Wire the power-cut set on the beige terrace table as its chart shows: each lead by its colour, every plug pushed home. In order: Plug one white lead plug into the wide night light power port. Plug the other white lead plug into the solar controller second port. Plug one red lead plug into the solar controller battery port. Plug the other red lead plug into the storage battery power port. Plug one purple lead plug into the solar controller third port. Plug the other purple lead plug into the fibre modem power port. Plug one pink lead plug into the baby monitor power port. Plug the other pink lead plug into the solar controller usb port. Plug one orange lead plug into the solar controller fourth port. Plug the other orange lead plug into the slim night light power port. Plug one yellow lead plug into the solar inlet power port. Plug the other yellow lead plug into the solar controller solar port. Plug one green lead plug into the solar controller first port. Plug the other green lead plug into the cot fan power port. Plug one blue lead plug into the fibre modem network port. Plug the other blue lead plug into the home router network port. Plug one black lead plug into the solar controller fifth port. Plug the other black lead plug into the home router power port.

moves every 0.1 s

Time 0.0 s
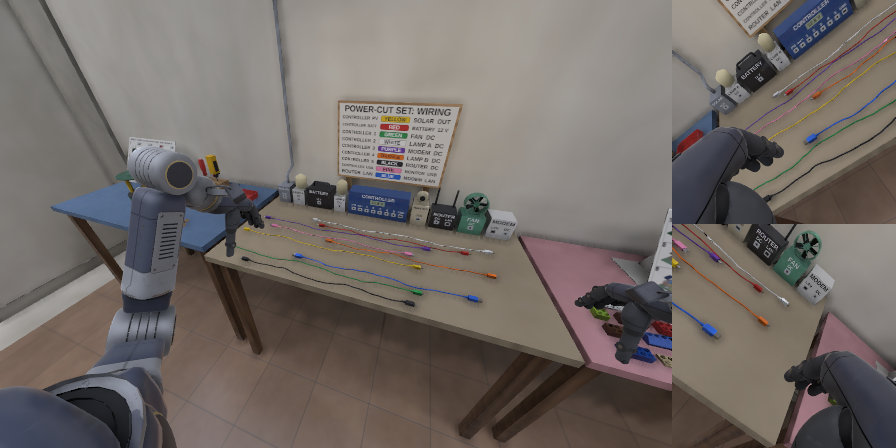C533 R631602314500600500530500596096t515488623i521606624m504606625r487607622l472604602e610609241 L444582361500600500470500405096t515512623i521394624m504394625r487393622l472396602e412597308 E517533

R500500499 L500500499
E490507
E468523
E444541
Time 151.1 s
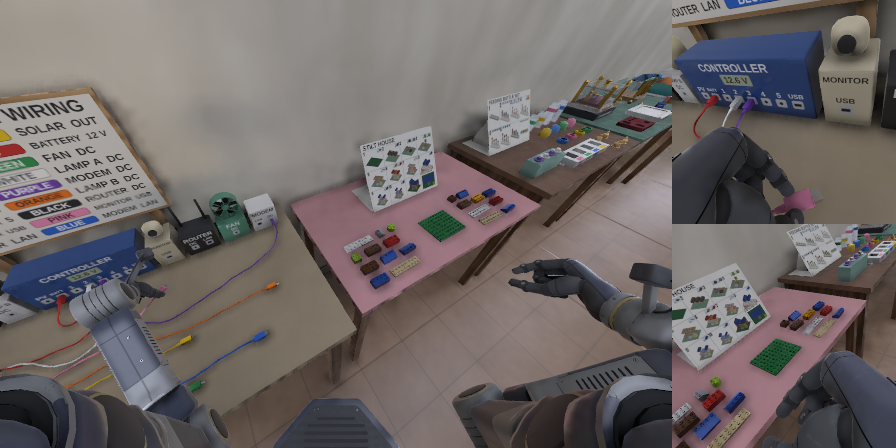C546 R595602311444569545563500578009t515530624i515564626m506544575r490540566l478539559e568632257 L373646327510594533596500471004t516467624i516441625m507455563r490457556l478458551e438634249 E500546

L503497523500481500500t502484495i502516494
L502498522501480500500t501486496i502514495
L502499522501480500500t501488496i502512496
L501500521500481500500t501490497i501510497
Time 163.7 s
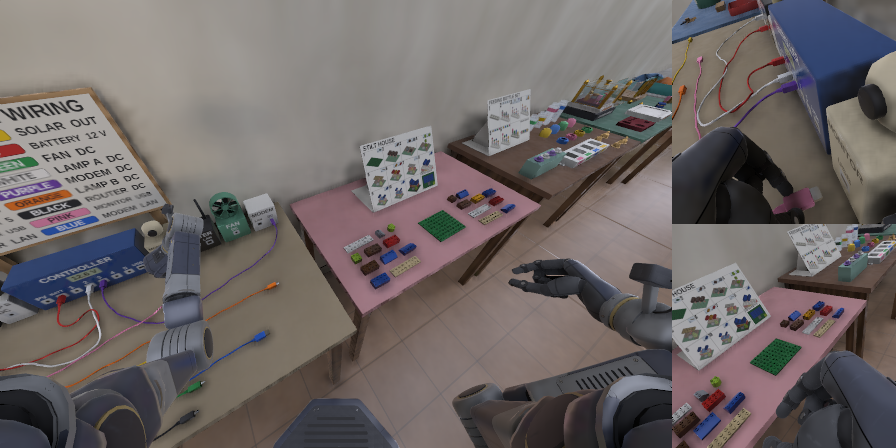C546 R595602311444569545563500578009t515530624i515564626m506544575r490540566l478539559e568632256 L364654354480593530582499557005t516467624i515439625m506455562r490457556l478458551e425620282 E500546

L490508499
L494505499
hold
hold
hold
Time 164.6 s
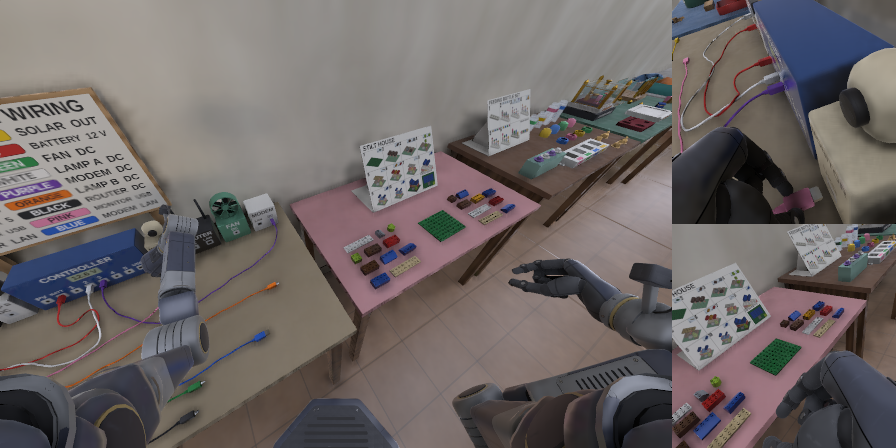C546 R595602311444569545563500578009t515530624i515564626m506544575r490540566l478539559e568632256 L361656357482593531584498554005t516467624i515439625m506455562r490457556l478458551e423618284 E500546

L496499506
L497500504
L498499504
L498499503
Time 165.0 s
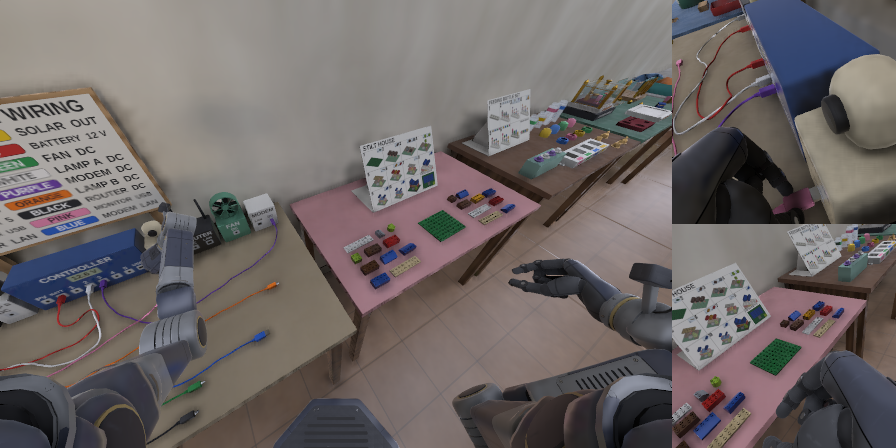C546 R595602311444569545563500578009t515530624i515564626m506544575r490540566l478539559e568632256 L359656359483593531585497553005t516467624i515439625m506455562r490457556l478458551e422616286 E500546

hold
Li501510497
Lt502489497i502512496
Lt502487496i502514495
Lt502483494i503518493m500500501
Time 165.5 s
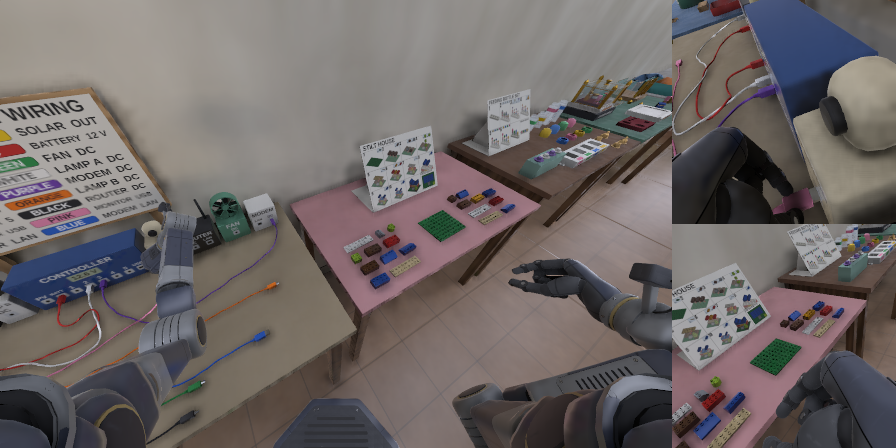C546 R595602311444569545563500578009t515530624i515564626m506544575r490540566l478539559e568632256 L359656359483593531585497553004t515466624i516439625m506455562r490457556l478458551e422616286 E500546

L499499501t503479492i504521491
Lt503477491i504522490
hold
L500500502
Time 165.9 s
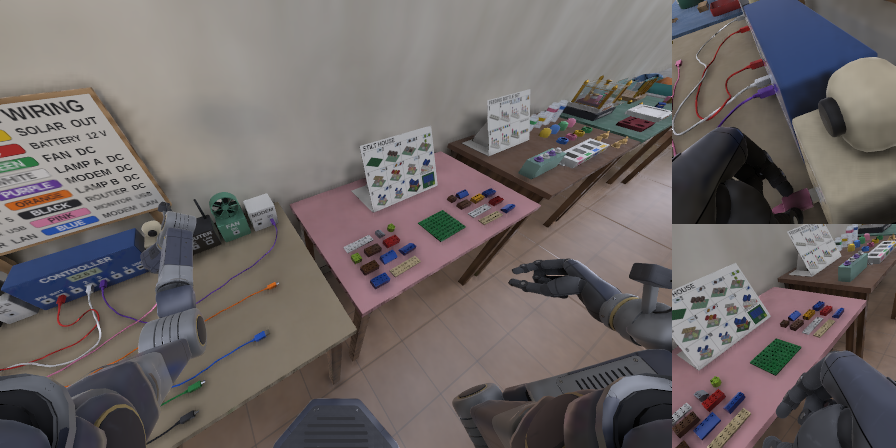C546 R595602311444569545563500578009t515530624i515564626m506544575r490540566l478539559e568632257 L359656360483593531585497553003t515466624i516440625m506455563r490457556l478458551e422615286 E500546

L499500502500499500500
hold
L499499502
L499499503500499501500
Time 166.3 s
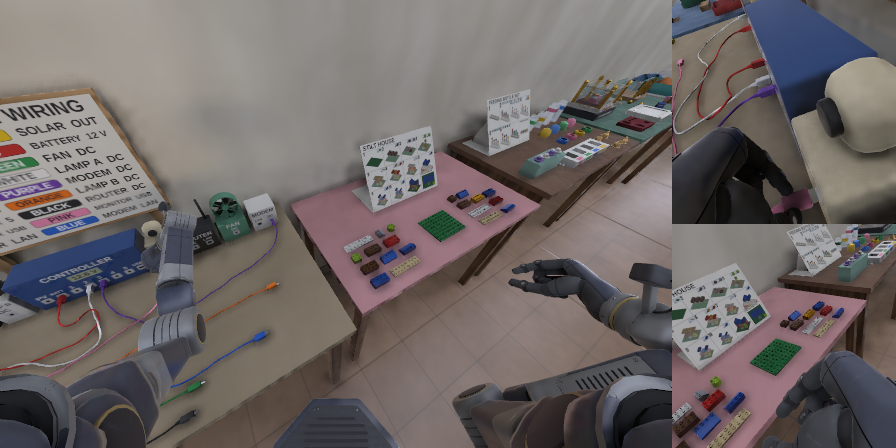C546 R595602311444569545563500578009t515530624i515564626m506544575r490540566l478539559e568632257 L359656360483594531584497554003t514465624i516440625m506455563r490457556l478458551e422615287 E500546

L498499504501498501500
L498500505501498500500
L498500505t506479492i504523491
L499499505501499500500
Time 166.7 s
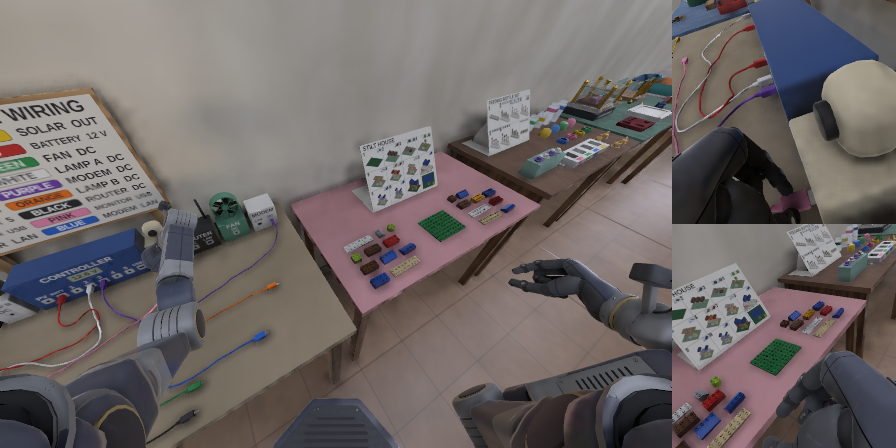C546 R595602311444569545563500578009t515530624i515564626m506544575r490540566l478539559e568632257 L358656361482594530582498557003t513465624i516439625m506455563r490457556l478458551e421613289 E500546

L499499506
L498500506501499500500
Lt508479492
hold
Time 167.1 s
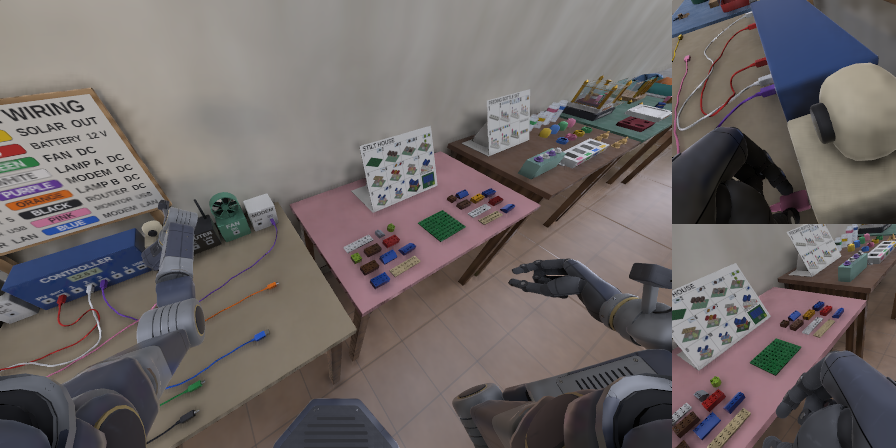C546 R595602311444569545563500578009t515530624i515564626m506544575r490540566l478539559e568632257 L358656362481593530581497558003t512465623i516439625m506455563r490457556l478458551e421612290 E500546

hold
hold
hold
hold
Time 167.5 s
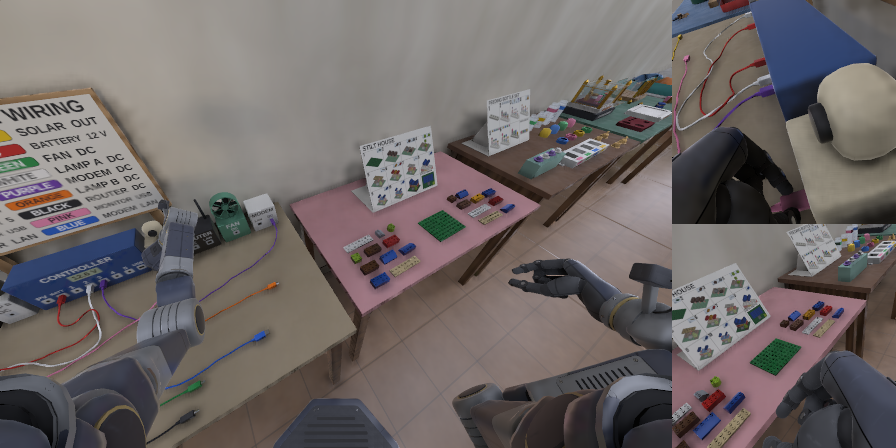C546 R595602311444569545563500578009t515530624i515564626m506544575r490540566l478539559e568632257 L358656362481593530581497558003t513465624i516439625m506455563r490457556l478458551e421612290 E500546

L498499504t509479492
L498499505
hold
hold
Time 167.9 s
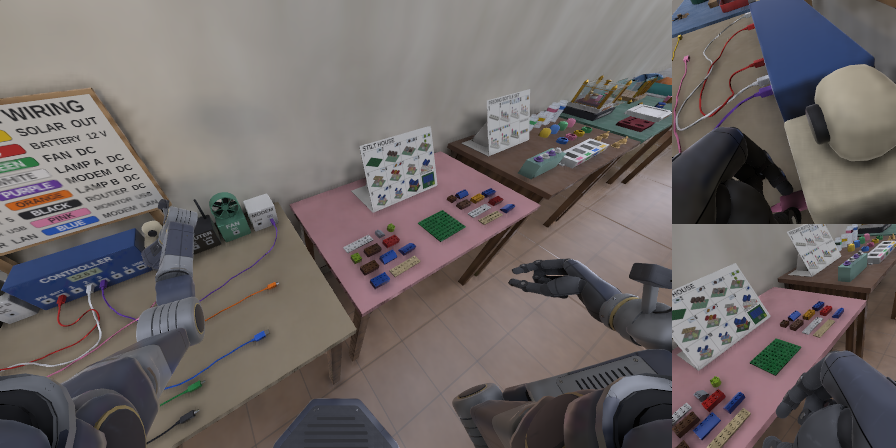C546 R595602311444569545563500578009t515530624i515564626m506544575r490540566l478539559e567632257 L358656362481594530581497558003t514465624i516439625m506455563r490457556l478458551e421611291 E500546

hold
L499500501500502501500t509481493i504521492
L499500499500504501500t509482494i503519493
L499500497501504500500t508483494
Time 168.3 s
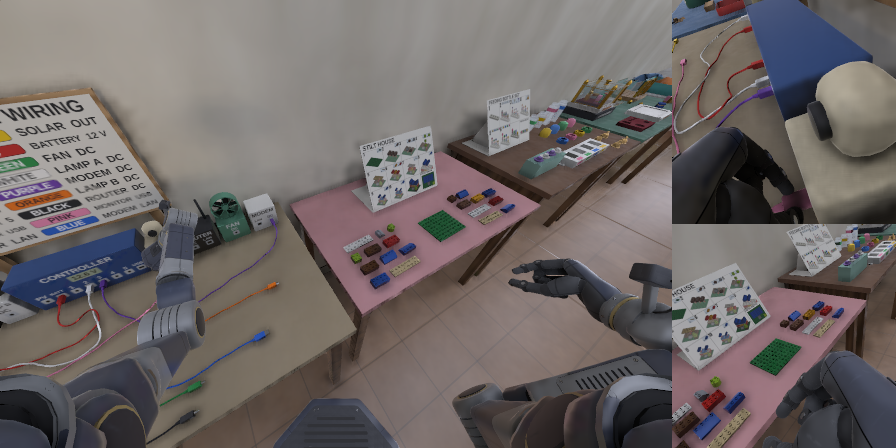C546 R595602311444569545563500578009t515530624i515564626m506544575r490540566l478539559e568632257 L358656361482593530583498556003t516466624i516439625m506455563r490457556l478458551e421613289 E500546

L500500496501504500500t507484494i502518493
Li503517494
Lt505484494
hold
Lt504484495i502516494
hold
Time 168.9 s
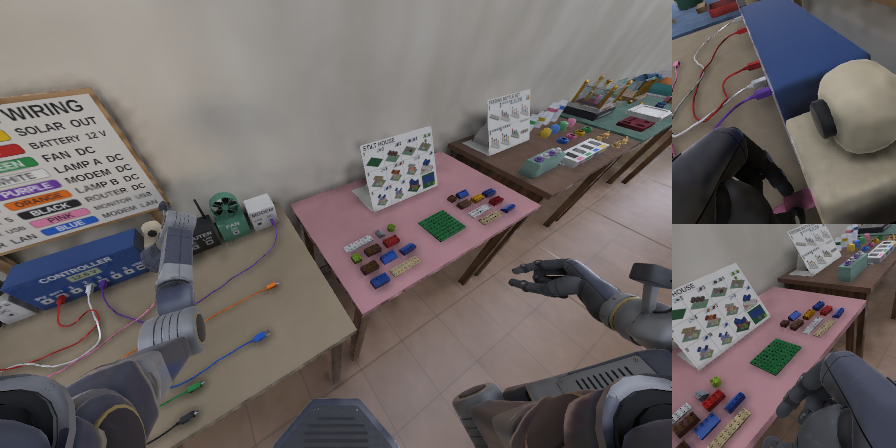C546 R595602311444569545563500578009t515530624i515564626m506544575r490540566l478539559e568632256 L358656361483593532585498553004t517467624i516440625m506455563r490457556l478458551e422615287 E500546

hold
R490503502t500498500i500502500 Lt502492498i501508498
R479507505499499499500 L500498497t500499500i501500500
R470510508499498498500 L503488494t500501500i500498500e498503495
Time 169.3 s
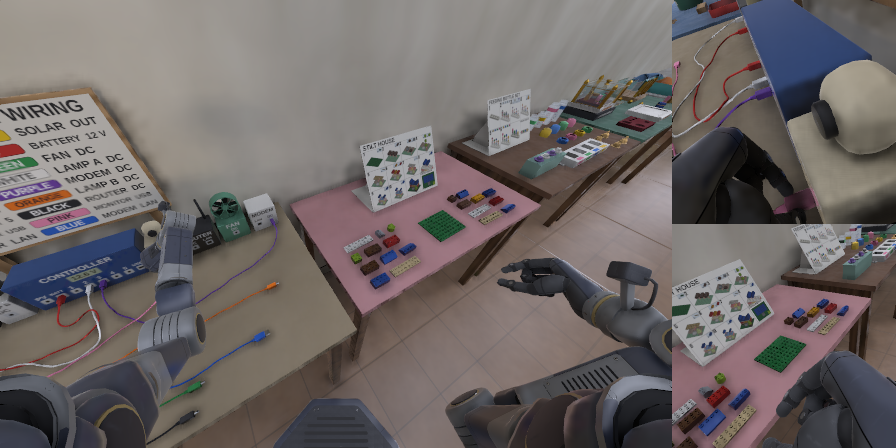C546 R589604313444571544562500578011t515528624i515565625m506544575r490540566l478539559e564633254 L359655360483593531585498553006t518468625i516439625m506455563r490457556l478458551e422615287 E500546

R464511510499498498500 L507477489500500500500t500502500i500497500
R460512512498498498500 L513467483501502500500t499504500i499496500m500500501r500500501l500500501
R459513513498497497500 L518463478501505501500i499496500m500502504r500502504l501502503
R458513513498497497500 L520462476502510502500t498503500m500503505r500501504l501503504
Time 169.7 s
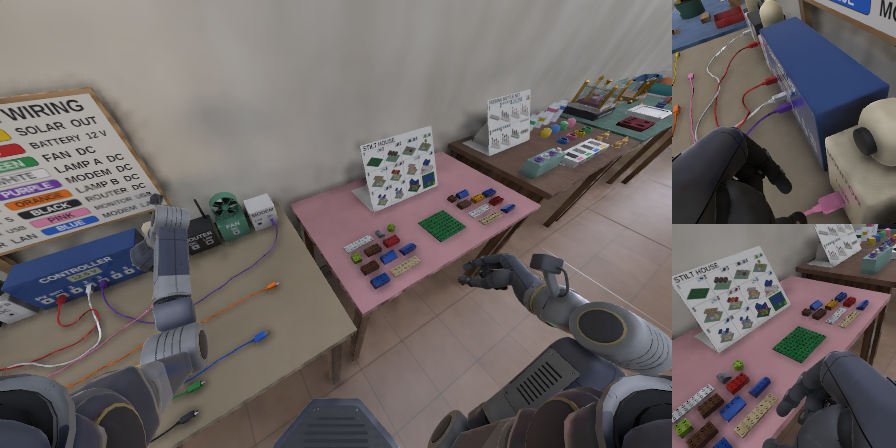C546 R571610319445574539559501581012t515528624i515566626m506544575r490540566l478539559e554635245 L365641353483593534587498548010t517471625i515435625m506456565r490458558l478459553e423620281 E500546

R458513512498497497500 L521464475504514502500m500500505r500502507l500501503
R457513512499497497500 L521468475505517502500m500500504l500501502
R457513513499497497500 L520472476504518502500r500500504l500500502
R458512513498497497500 L519474478504518502500m500500502r500500502
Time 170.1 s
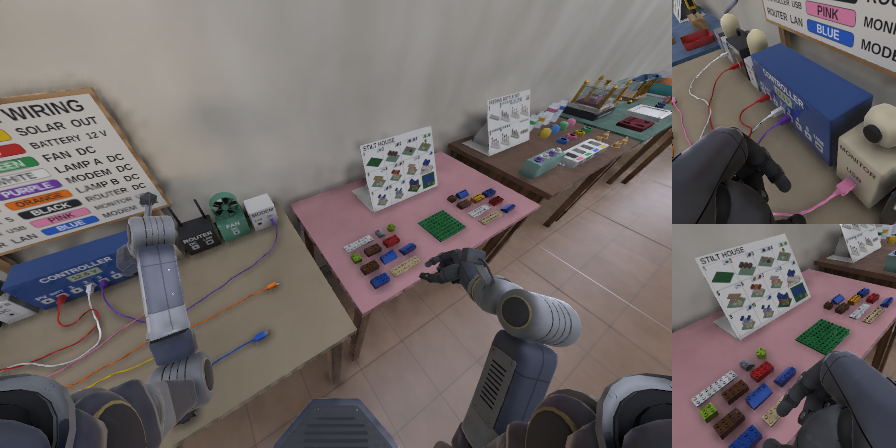C546 R553616325447578535555500584012t515528624i515566626m506544575r490540566l478539559e549635236 L374627343490590543597498525011t515472625i515434625m506457570r490459564l478461556e428627269 E500546

R458512513498496497500 L519476480505517501500m500500502r500500502l501500502
R458513513498496496500 L518479480505517501500m500500502
R457513513498496496500 L517480480505518501500m500500502l500500502
R457512513498496496500 L516481481505518500500m500500502r500500501l500500502
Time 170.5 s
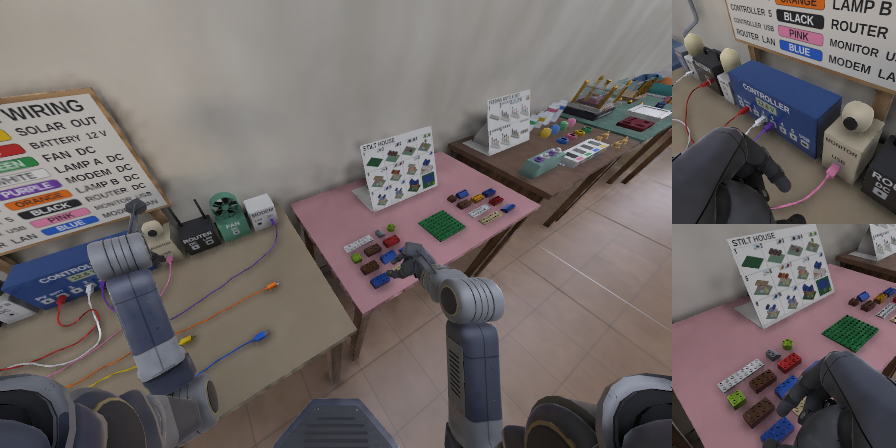C546 R534622331450582528550500587012t515528624i515566626m506544575r490540566l478539559e552635236 L382618334502586551600499498011t515472625i515434625m506457572r490460566l478461558e432631260 E500546

R458512513498497496500 L516482482505517499500m500500502
R458513513498497496500 L516483482505517499500
R458513513498496496500 L515484482505517499500m500499502
R457513513498495496500 L515485483505517499500
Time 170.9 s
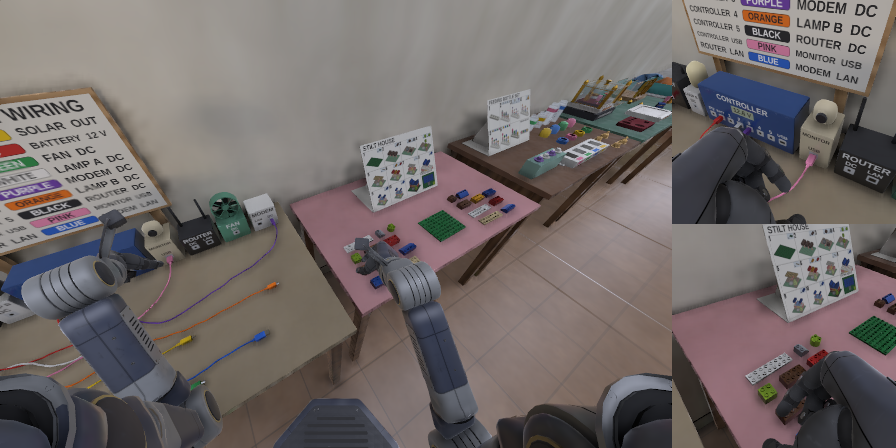C546 R515627337454586523545500589012t515528624i515566626m506544575r490540566l478539559e554635245 L389611327516582555596499473012t515472625i515434625m506457574r490460566l478461559e434632255 E500546

R457513513498496496500 L515486483505518498500
R458514514498496496500 L514486484505518498500
R458514513498495496500 L514487485505518498500
R458514513499495495500 L514488485505518497500
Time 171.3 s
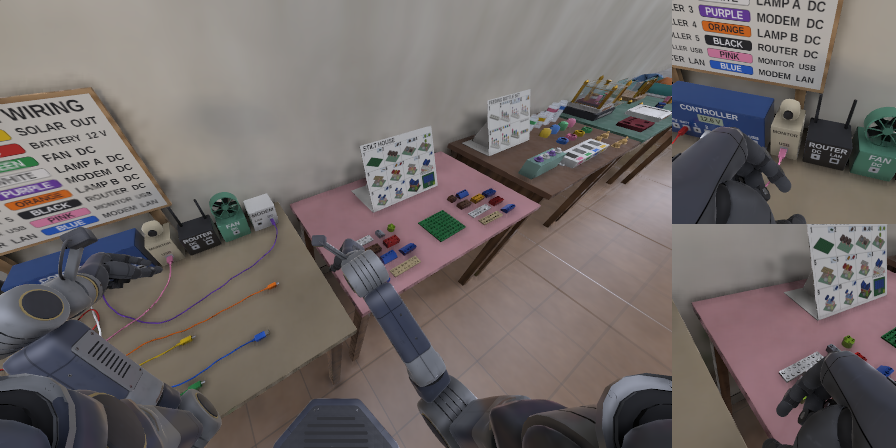C546 R497634343459589517539500592012t515528624i515566626m506544575r490540566l478539559e552633259 L396605320533577554585500448012t515472625i515434625m506456575r490460566l478461559e433633254 E500546

R459514513499496495500 L513489485505517497500
R461514512498496495500 L512491486504517497500e490498498
R464514510498495496500 L512493488504517496500
R471513508499496496500e490490521 L509495490503514497500
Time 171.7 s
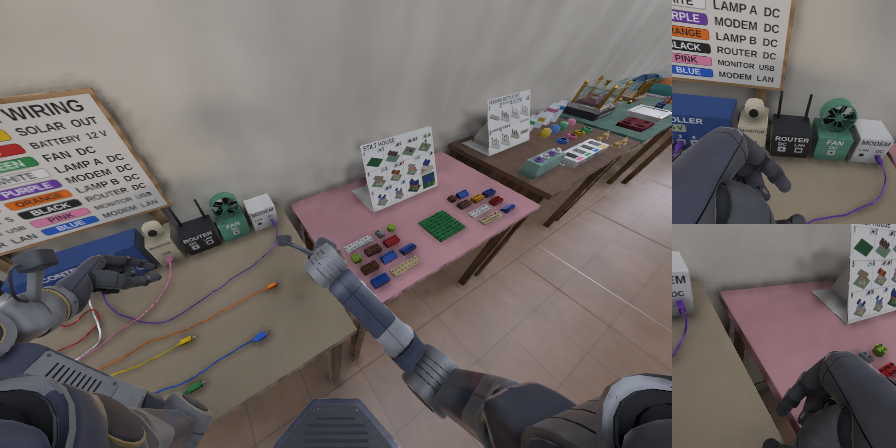C546 R480641348464593512532500595012t515528624i515566626m506544575r490540566l478539559e547629271 L402601314550572549570500429012t515472625i515434625m506456575r490460566l478461559e429632253 E500546

R478511507499497497500 L507498492502511498500
R484510505500497498500 L506501494502508498500
R490510502500498499500 L504503496501505498500
R496506500 L503502497501503499500
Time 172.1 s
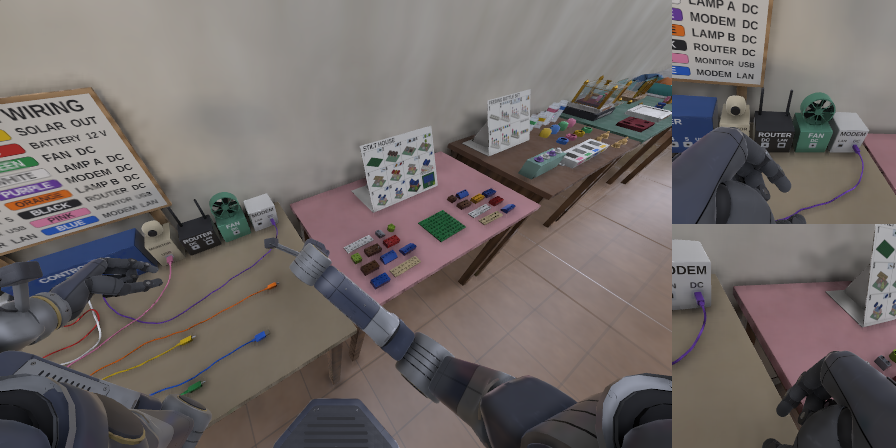C546 R474645350467594510529500596012t515528624i515566626m506544575r490540566l478539559e544626276 L404602312556570544562500422012t515472625i515434625m506456575r490460566l478461559e429632253 E500546

hold
L501500499500500500500
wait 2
L500499499
B500502501
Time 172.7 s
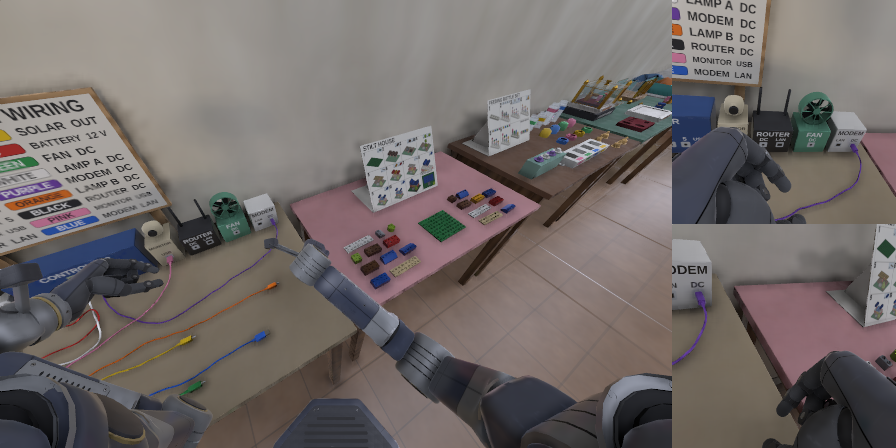C546 R474645350467594510529500596012t515528624i515566626m506544575r490540566l478539559e544626276 L404602312556570544562500421012t515472625i515434625m506456575r490460566l478461559e429632253 E500546

R500500499 B500506505
L500500499 B500513512
B500521518
B500528523
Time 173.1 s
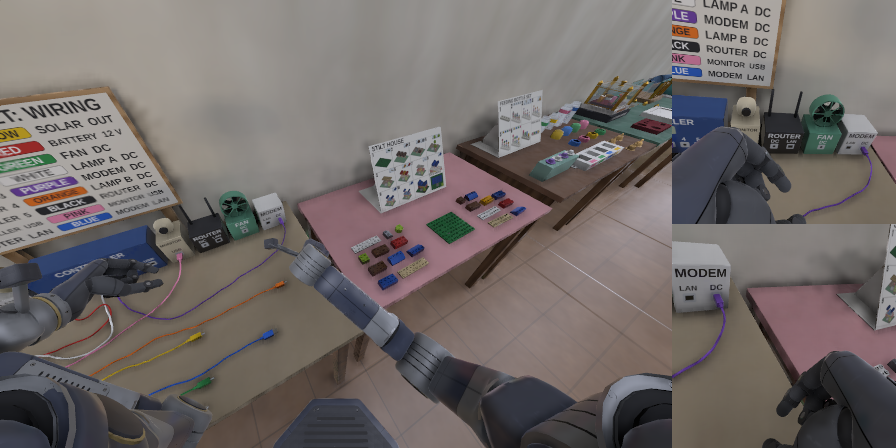C546 R474645350467594510529500596012t515528624i515566626m506544575r490540566l478539559e543626276 L404602312556570544562500421012t515472625i515434625m506456575r490460566l478461559e428632253 E500546

B499535529
B499541534
B499546539
B499550543
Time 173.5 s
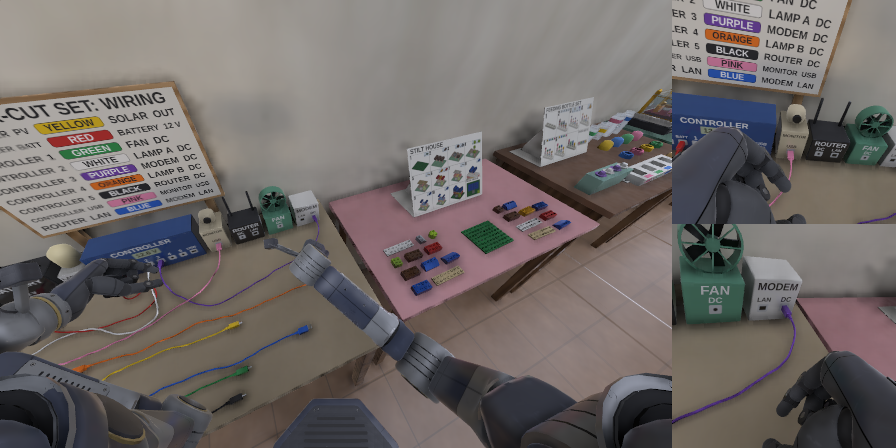C546 R474645350467594510529500596012t515528624i515566626m506544575r490540566l478539559e543626277 L404602312556570544562500421012t515472625i515434625m506456575r490460566l478461559e429632253 E500546

B498555547
B498559550
B498562552
B498564554
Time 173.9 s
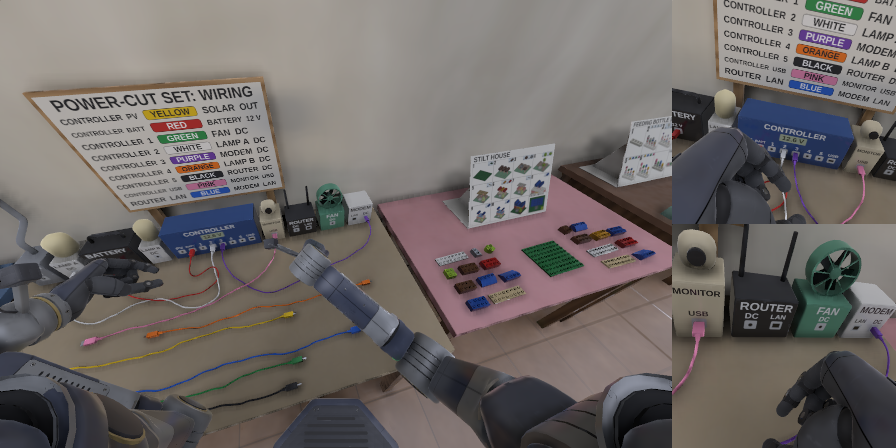C546 R474645350467594510529500596012t515528624i515566626m506544575r490540566l478539559e544626276 L404602312556570544562500421012t515472625i515434625m506456575r490460566l478461559e429632253 E500546

B497565556
B497566556
B497566556
B497566556
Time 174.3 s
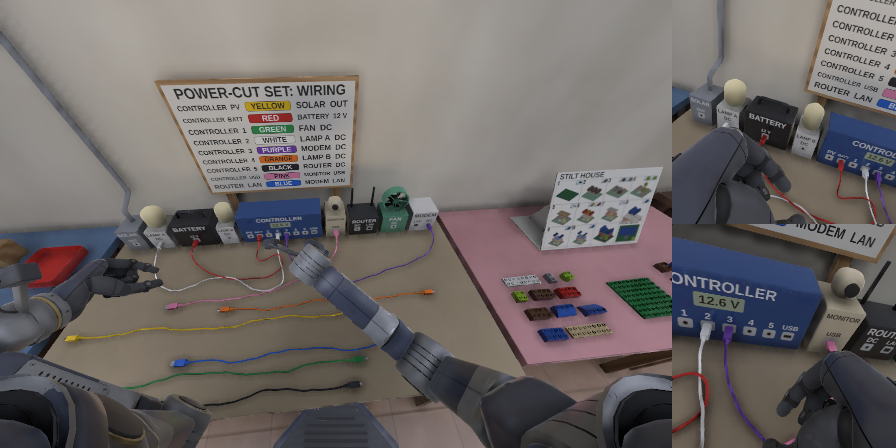C546 R474646350467594510529500596012t515528624i515566626m506544575r490540566l478539559e544626276 L404602312556570544562500421012t515472625i515434625m506456575r490460566l478461559e429632253 E500546

B497564554
R501499499 B498561552
B498558549
B498554546
